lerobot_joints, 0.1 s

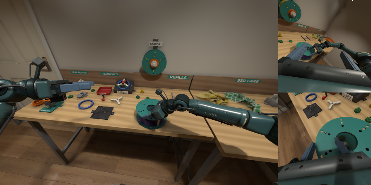R joints 66 53 -78 106 -105 39 -1, 531 -121 909, 46 59 -66, 79 -61 0, 64. L joints 39 43 -15 111 -63 60 -17, 458 119 1152, 19 -98 -7, -90 -21 37, 110. Torso joints 371. Base. Camera 118 -13 1320, 84 -12 -54, -14 -99 0
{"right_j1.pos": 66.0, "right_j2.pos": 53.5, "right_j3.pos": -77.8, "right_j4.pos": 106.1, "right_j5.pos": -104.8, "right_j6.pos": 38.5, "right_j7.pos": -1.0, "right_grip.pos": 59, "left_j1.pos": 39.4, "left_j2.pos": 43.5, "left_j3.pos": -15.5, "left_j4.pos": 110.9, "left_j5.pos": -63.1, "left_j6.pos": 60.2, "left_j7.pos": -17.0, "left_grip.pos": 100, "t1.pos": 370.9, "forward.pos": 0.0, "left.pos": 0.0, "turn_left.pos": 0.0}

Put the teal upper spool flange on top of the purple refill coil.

{"right_j1.pos": 65.9, "right_j2.pos": 53.6, "right_j3.pos": -77.8, "right_j4.pos": 106.2, "right_j5.pos": -104.5, "right_j6.pos": 38.4, "right_j7.pos": -1.7, "right_grip.pos": 47, "left_j1.pos": 39.4, "left_j2.pos": 43.5, "left_j3.pos": -15.5, "left_j4.pos": 110.9, "left_j5.pos": -63.1, "left_j6.pos": 60.2, "left_j7.pos": -17.0, "left_grip.pos": 100, "t1.pos": 371.0, "forward.pos": 0.0, "left.pos": 0.1, "turn_left.pos": 0.0}
